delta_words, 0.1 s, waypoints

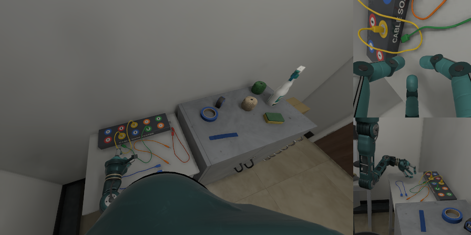R -294 648 233, -26 71 65, -1 68 -74, 26, tips 0 -21 152, 19 11 152, -19 11 153. Base. Camera 735, 0 79 61, 100 0 0

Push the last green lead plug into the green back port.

R left 1 down 3 away 8 tipnear 4 cw 5 tipleft 6 close 1t500499500i501501500m499501500 B499500500
